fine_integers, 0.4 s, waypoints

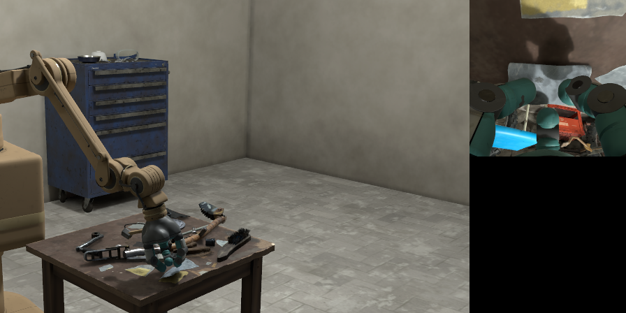R 255 -716 644, 15 -24 -96, 99 4 15, 24, tips 0 -23 120, 19 11 119, -19 11 119. Camera -617 -1948 1262, 65 73 -22, 75 -66 3
25514,-71612,64388,19942,20424,-969,2413,0,-2317,11956,1903,1099,11910,-1926,1112,11891

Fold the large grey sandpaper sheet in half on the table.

25924,-72193,61886,20767,20291,-971,2643,0,-2343,12017,2000,1139,11971,-1999,1139,12006
